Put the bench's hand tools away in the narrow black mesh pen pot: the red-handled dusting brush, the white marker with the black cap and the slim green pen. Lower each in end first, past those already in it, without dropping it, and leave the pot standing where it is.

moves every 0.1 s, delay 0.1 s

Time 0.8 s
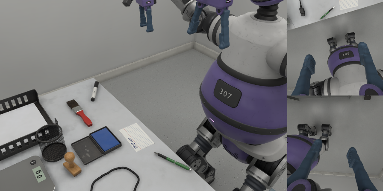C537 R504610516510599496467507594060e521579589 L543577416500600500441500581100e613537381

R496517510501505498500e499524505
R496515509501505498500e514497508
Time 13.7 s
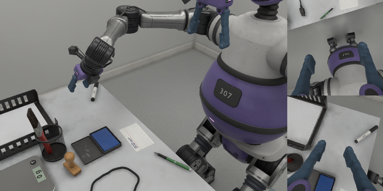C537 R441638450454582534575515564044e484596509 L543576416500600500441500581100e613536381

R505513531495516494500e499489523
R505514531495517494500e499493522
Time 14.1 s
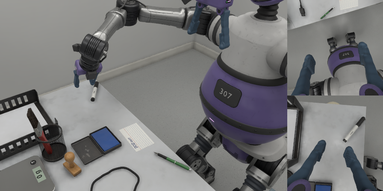C537 R443644464471588538590511542044e483592520 L543577416500600500441500581100e613537381

R504520527496516494500
R503522522496517495500
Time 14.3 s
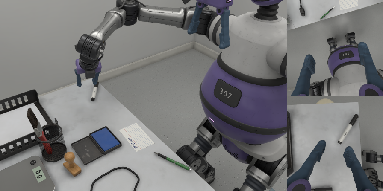C537 R444648471480590538595508530044e483594525 L543577416500600500441500581100e613537381

R504523517496516495500
R503520510496514495500
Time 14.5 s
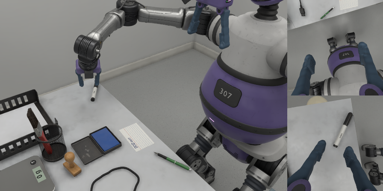C537 R445653476489592537598505517044e483597529 L543577416500600500441500581100e613537381

R501515504497511496500
R500509501499506498500
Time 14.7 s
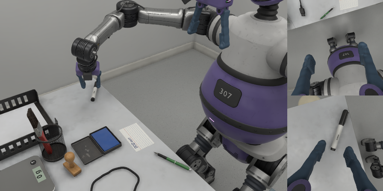C537 R446657479496594535600502506044e483599531 L543577416500600500441500581100e613537381

hold
hold
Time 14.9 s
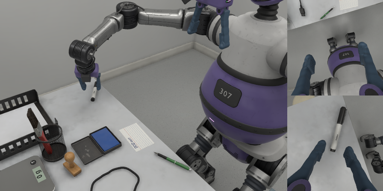C537 R446660479500594534600500501044e483600531 L543577416500600500441500581100e613537381

hold
R500510499
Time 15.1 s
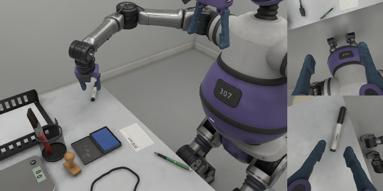C537 R446660479500594534600500501044e483601531 L543577416500600500441500581100e613537381

R501520499
R500524500
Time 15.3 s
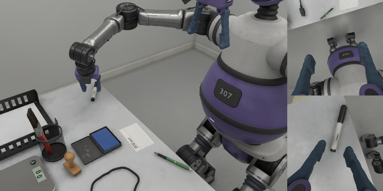C537 R446661479500594534600500501044e483601530 L543577416500600500441500581100e613537381

R499522500
R500517500
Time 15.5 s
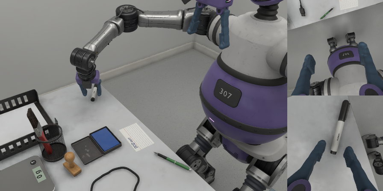C537 R446668479500594535600500501044e483603530 L543577416500600500441500581100e613537381

R501511499
R500507500
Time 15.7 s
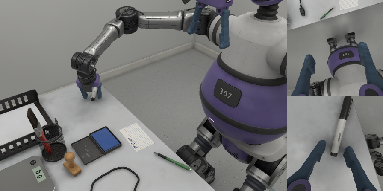C537 R446671479500594535600500501044e483605530 L543577416500600500441500581100e613537381

R500503500
R500501500
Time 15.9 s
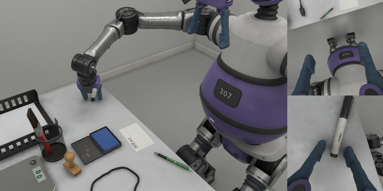C537 R446673479500594535600500501044e483606529 L543577416500600500441500581100e613537381

hold
R500500500499500500460
R500500500499500500460
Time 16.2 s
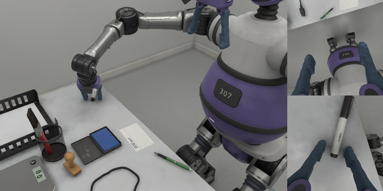C537 R446673479500594535600500501044e483606529 L543577416500600500441500581100e613537381

R500501500500500500460
R500501500500500500460
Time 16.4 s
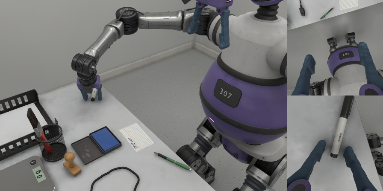C537 R446673479500594534600500501042e483606530 L543577416500600500441500581100e613537381

R500500500500500500477
hold
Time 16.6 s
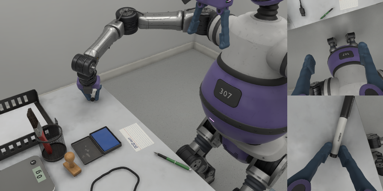C537 R446673479500594534600500501015e483606530 L543577416500600500441500581100e613537381

hold
hold
R500488499
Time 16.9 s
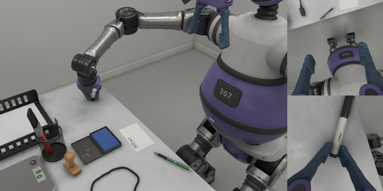C537 R446673479500594534600500501015e483606530 L543577416500600500441500581100e613537381

R499475497
R498466492495501501500
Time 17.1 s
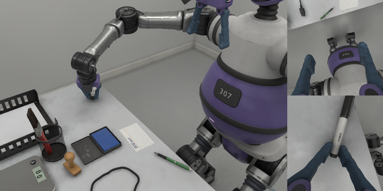C537 R446669478500594534600500501015e483605530 L543577416500600500441500581100e613537381

R497462487490502501500
R495460482486503502500
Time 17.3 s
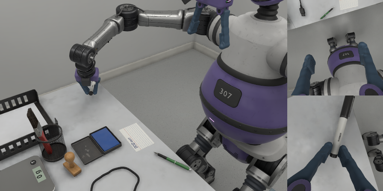C537 R445661476499596529600501500015e483603531 L543577416500600500441500581100e613537381

R494461477483503503500
R493463473482503503500e502486505
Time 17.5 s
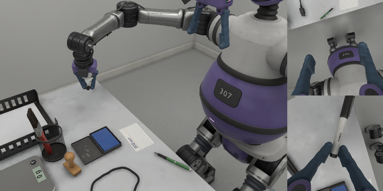C537 R444655473498598521600502498015e483600532 L543577416500600500441500581100e613537381

R492466471482503503500
R492469470483503503500
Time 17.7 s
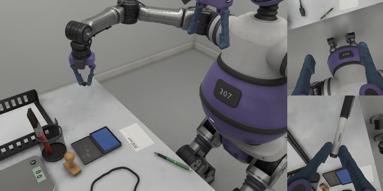C537 R442644465496600503600504494015e483597533 L543577416500600500441500581100e613537381

R492472469482503503500
R491474467482503503500
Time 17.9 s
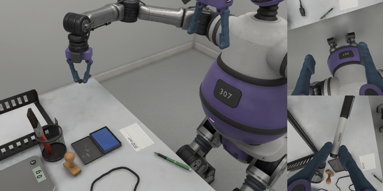C537 R441638459493599490599506491015e483595533 L543577416500600500441500581100e613537381

R491476467482503503500
R491479467482503503500
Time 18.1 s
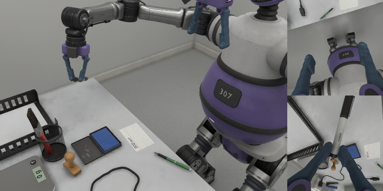C537 R439632451491597477599506488015e483594532 L543577416500600500441500581100e613537381

R491481467482503503500
R491482467482503503500
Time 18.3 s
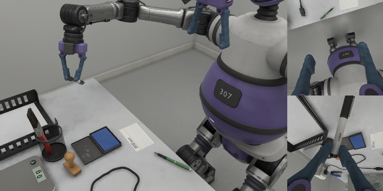C537 R436627444488593464599507485015e483595531 L543577416500600500441500581100e613537381

R491483468482503504500
R491485468482503504500
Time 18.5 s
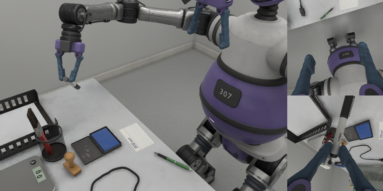C537 R434623436485586452598507482015e483595529 L543577416500600500441500581100e613537381

R491487468482503503500
R491488469482503503500
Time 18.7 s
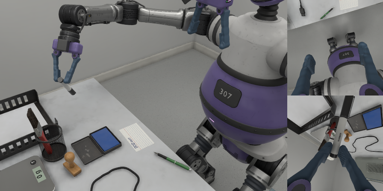C537 R432620429482579441597507478015e483597528 L543577416500600500441500581100e613537381

R492491471482503503500
R492493471482503503500
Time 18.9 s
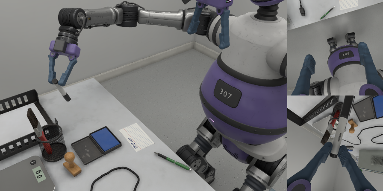C537 R430617422479570431597505475015e483599527 L543577416500600500441500581100e613537381

R492494472482503503500
R493497474483504503500
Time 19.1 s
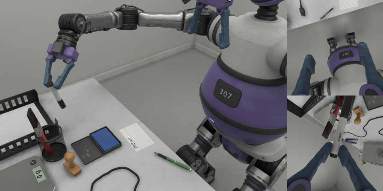C537 R429616416476559423596504473015e482602525 L543577416500600500441500581100e613537381

R493498478483504503500
R495500483484502503500
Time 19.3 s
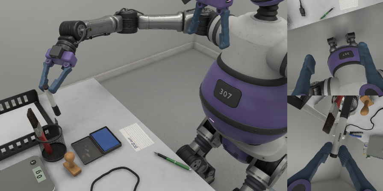C537 R427615410472548417595502469015e482605524 L543577416500600500441500581100e613537381

R497501488488502503500
R498501494493501502500
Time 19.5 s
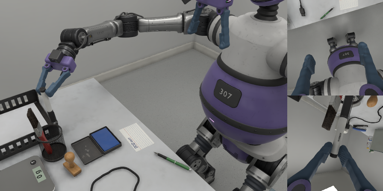C537 R426616407470538412595500468015e482609523 L543577416500600500441500581100e613537381

hold
hold
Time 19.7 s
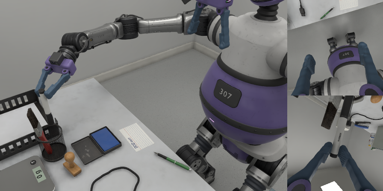C537 R426616406469534411594500467015e483611523 L543577416500600500441500581100e613537381

hold
R499509500501500500500
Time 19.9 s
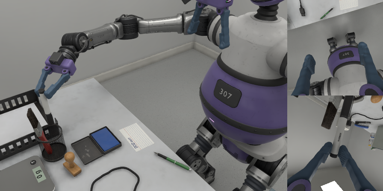C537 R426616406469534411594500467015e483611523 L543577416500600500441500581100e613537381

R498519500501500499500
R498529501500500497500
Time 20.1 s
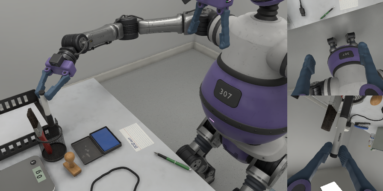C537 R425618406469535411595500467015e483612523 L543577416500600500441500581100e613537381

R497536501499500495500
R495539501498500492500
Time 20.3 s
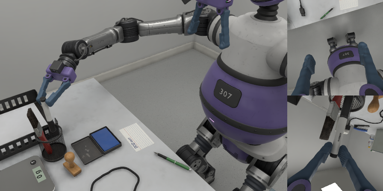C537 R425625406470535411594497467015e483615523 L543577416500600500441500581100e613537381

R494538501498500489500
R494532501498500489500
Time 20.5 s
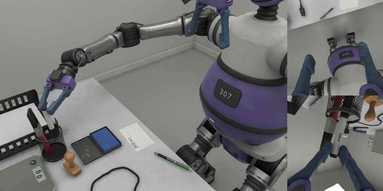C537 R424634406473536411594490467015e484620522 L543577416500600500441500581100e613537381

R495525501498500491500
R497514501499500494500
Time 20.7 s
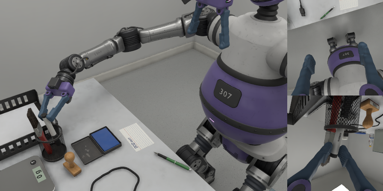C537 R422641407476536410593482468015e485624520 L543577416500600500441500581100e613537381

R498506501499500496500
R499503500
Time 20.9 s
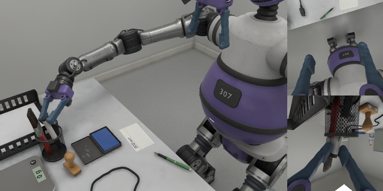C537 R422643407477537410592478468015e485626518 L543577416500600500441500581100e613537381

hold
R500501500
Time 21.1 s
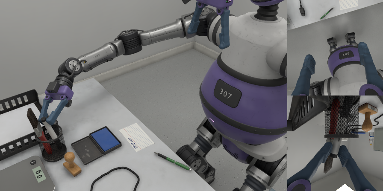C537 R422644407478536410592477468015e485626518 L543577416500600500441500581100e613537381

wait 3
R500500500500500500519
hold
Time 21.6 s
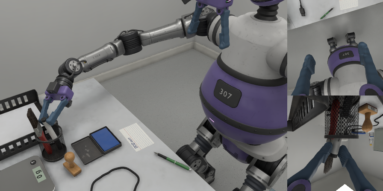C537 R422644407478536410592477468015e485627518 L543577416500600500441500581100e613537381

hold
hold
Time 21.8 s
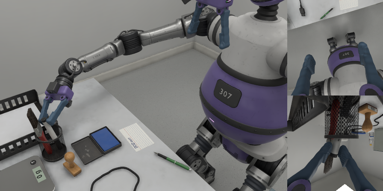C537 R422644407478536410592477468023e485627518 L543577416500600500441500581100e613537381

hold
hold
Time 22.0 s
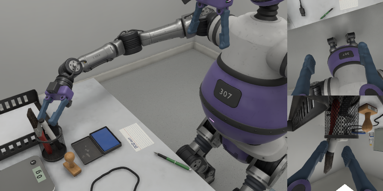C537 R422644407478536410592477468034e485627518 L543577416500600500441500581100e613537381

R501497504
R504491512
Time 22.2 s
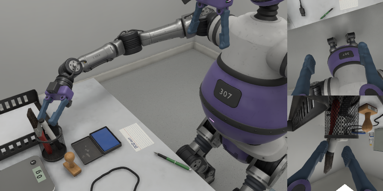C537 R422644407478536410592477468034e485627518 L543577416500600500441500581100e613537381

R508483521501496501500
R511475528503490503500
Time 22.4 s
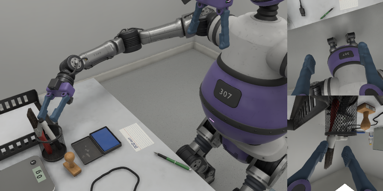C537 R423642410478537410592477469034e485626521 L543577416500600500441500581100e613537381

R511473528504486504500
R510476523503485503500
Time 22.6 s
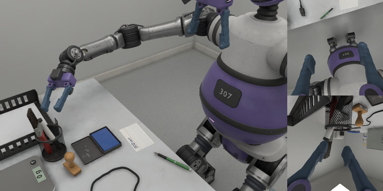C537 R425636417485538409595480476034e485624527 L543577416500600500441500581100e613537381

R507483515502489502500
R503493507501495501500
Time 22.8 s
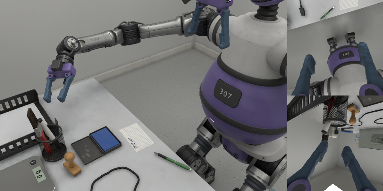C537 R427631421494540409598483486034e484622530 L543577416500600500441500581100e613537381

hold
hold
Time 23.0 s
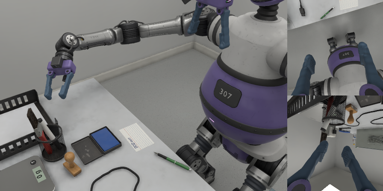C537 R428630423496541409598484488034e484621530 L543577416500600500441500581100e613537381

hold
hold
R512500496501495502496
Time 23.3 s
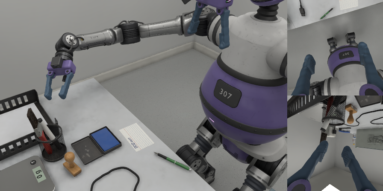C537 R428630422496541409598484488034e484621530 L543577416500600500441500581100e613537381

R525501493503490503500
R535502490503487503500
